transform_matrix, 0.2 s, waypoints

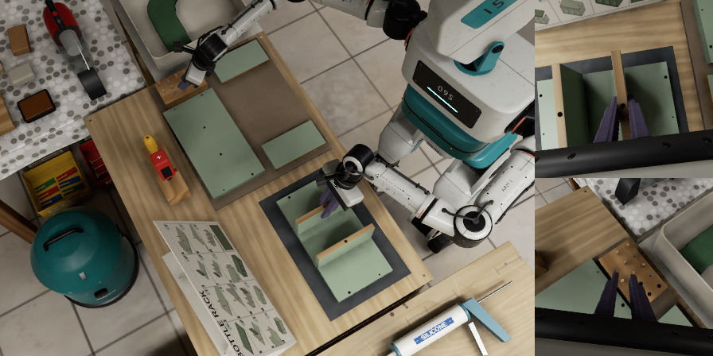R 540 -645 97, 28 -41 -87, -84 -55 0, 20. L 513 -40 101, 33 -7 -94, -21 -98 0, 16. Base. Camera 937 314 1628, -22 -32 -92, -75 66 -5
right matrix: 0.473 -0.837 0.276 0.540 -0.727 -0.547 -0.415 -0.645 0.498 -0.005 -0.867 0.097; gripper: 0.020
left matrix: 0.919 -0.206 0.335 0.513 -0.194 -0.979 -0.069 -0.040 0.342 -0.001 -0.940 0.101; gripper: 0.016
base: 0.000 0.000 0.000

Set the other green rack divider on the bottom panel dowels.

right matrix: 0.473 -0.837 0.275 0.540 -0.727 -0.547 -0.415 -0.645 0.498 -0.004 -0.867 0.096
left matrix: 0.920 -0.205 0.335 0.514 -0.193 -0.979 -0.068 -0.039 0.342 -0.002 -0.940 0.089; gripper: 0.000
